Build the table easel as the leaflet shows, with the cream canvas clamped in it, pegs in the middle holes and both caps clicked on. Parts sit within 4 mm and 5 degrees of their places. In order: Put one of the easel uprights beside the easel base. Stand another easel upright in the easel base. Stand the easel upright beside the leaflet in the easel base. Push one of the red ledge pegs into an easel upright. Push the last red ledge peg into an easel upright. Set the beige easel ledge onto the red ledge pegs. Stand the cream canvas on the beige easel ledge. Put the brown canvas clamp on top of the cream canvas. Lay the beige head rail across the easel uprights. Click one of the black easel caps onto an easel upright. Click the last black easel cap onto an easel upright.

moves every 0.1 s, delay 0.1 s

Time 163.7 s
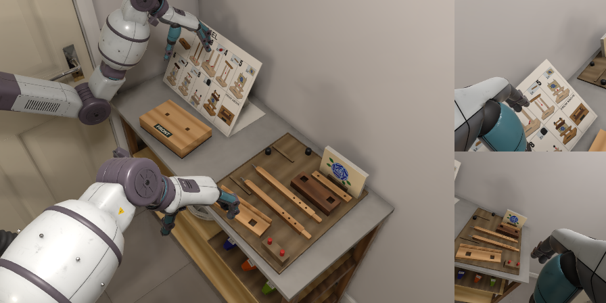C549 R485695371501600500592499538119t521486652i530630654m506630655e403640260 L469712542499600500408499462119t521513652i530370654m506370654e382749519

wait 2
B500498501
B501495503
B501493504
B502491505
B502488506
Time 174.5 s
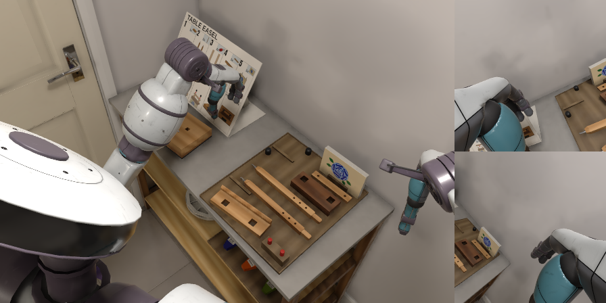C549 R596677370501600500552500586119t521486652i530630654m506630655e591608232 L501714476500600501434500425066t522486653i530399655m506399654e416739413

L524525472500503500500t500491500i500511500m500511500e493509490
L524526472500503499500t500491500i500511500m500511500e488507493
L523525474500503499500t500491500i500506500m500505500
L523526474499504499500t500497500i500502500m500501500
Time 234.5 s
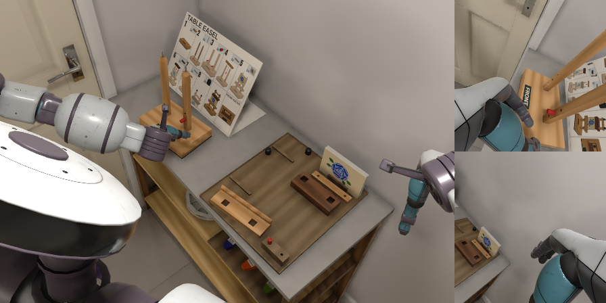C549 R596677370501600500552500586119t521486652i530630654m506630655e591607232 L464753485560561552580459456010t522463653i523420655m509445593e352668443

L535498462482492505500
L534499462482491505500
L534500462482491505500
L534500462482492505500
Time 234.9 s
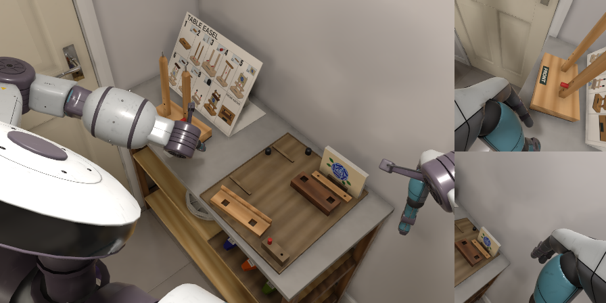C549 R596677370501600500552500586119t521486652i530630654m506630655e591607233 L477753469550575543587456476010t522464653i523420655m509445593e369668448

L533500462482492505500
L533500462482492504500
L533500462482492504500
L533501462482492505500e544509501
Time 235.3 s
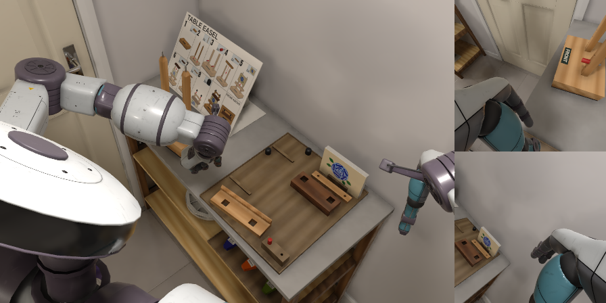C549 R596677370501600500552500586119t521486652i530630654m506630655e591607233 L489754453541587529591458497010t522464653i523420655m509445593e387671451

L533501462482492505500e543510499
L533501462483491504500e541512497
L532501463483491504500
L532502463482492504500
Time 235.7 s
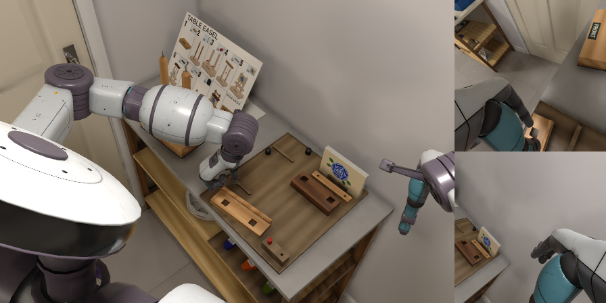C549 R596677370501600500552500586119t521486652i530630654m506630655e591607233 L502755436533594512592466517010t522464653i523420655m509445593e404676450

L532502463482492504500
L532502462482492504500
L532502462483492504500e534517489
L532502463483492504500e533517488
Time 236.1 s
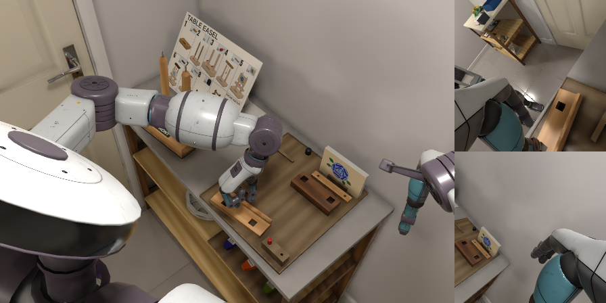C549 R596677370501600500552500586119t521486652i530630654m506630655e591607232 L514755420526596492591478535010t522464653i523420655m509445593e419683447

L530502464483492504500e530518487
L528502466484492503500
L523501472487493502500
L517502479490495502500
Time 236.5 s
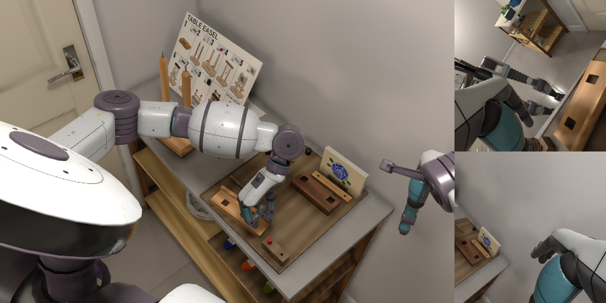C549 R596677370501600500552500586119t521486652i530630654m506630655e591607232 L526756404522594473587493549010t522464653i523420655m509445593e432690442

L510501488494497501500
hold
hold
hold
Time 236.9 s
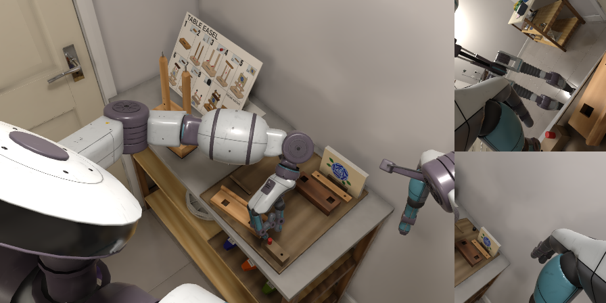C549 R596677370501600500552499586119t521486652i530630654m506630655e591608232 L531756398522591466584500554010t522464653i523420655m509445593e436694438

hold
L500506500
L500512499
L499520499e500507497
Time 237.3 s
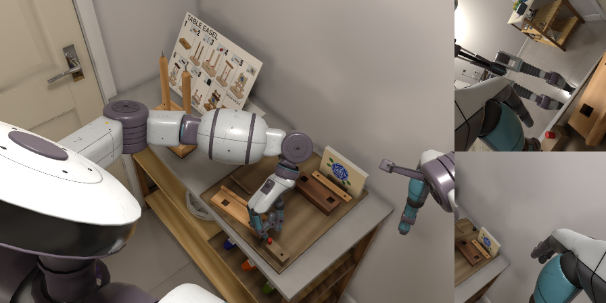C549 R596677370501600500552499586119t521486652i530630654m506630655e591608232 L531757398522591466584500554010t522464653i523420655m509445593e436695438

L500523499e501507496
L500521500
L500516500
L500510500
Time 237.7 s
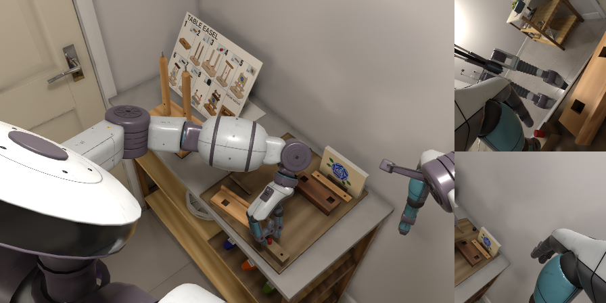C549 R596677370501600500552499586119t521486652i530630654m506630655e591607232 L531766398522591465584500554010t522464653i523420655m509445593e436698437

L500507499
L500503500
hold
hold
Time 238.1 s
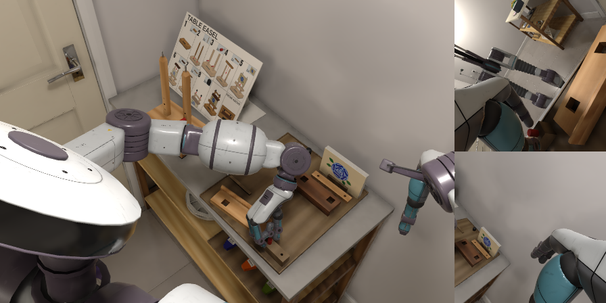C549 R596677370501600500552499586119t521486652i530630654m506630655e591607232 L531769398522591465584500554010t522464653i523420655m509445593e436699436

Lt500497500i500502500
Lt500496500i501504500
Lt500496500
Lt500496500i501504500
Lt500496500i500504500
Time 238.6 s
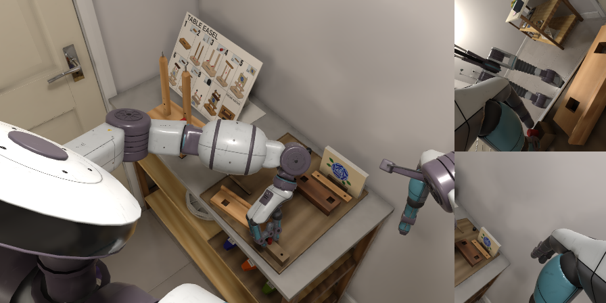C549 R596677370501600500552499586119t521486652i530630654m506630655e591607232 L531769398522591466584500554005t522460653i524423655m509445593e436699436

hold
Lt500496500i500504500
Lt500499499i500502499
Lt500494498i501506498m500500497
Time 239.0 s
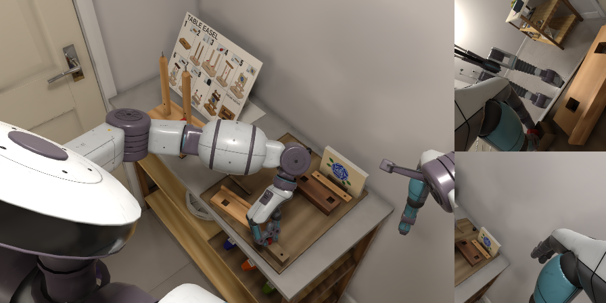C549 R596677370501600500552499586119t521486652i530630654m506630655e591607232 L531769398522591466584500554001t522457653i524427655m509445593e436699436

Lt501489496i502510496m500501496
Lt501488497i502511497
Lm500500496
Lm500500496
